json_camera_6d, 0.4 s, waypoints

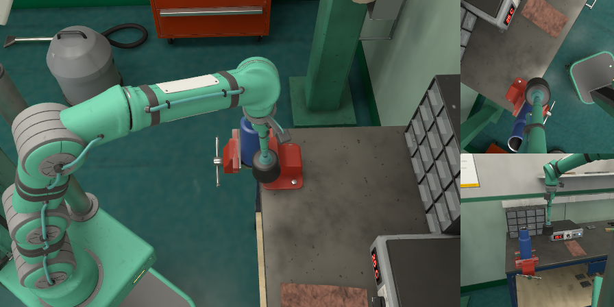R 88 14 1136, 12 48 87, -76 61 -23, 0. Camera 1297, -2 -53 -85
{"arm": {"position": [0.088, 0.014, 1.136], "rotation": [0.639, 0.631, -0.441, -0.759, 0.609, -0.230], "gripper": 0.000}}

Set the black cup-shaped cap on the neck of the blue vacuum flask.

{"arm": {"position": [0.016, -0.102, 1.107], "rotation": [0.905, 0.305, -0.298, -0.398, 0.854, -0.334], "gripper": 0.000}}
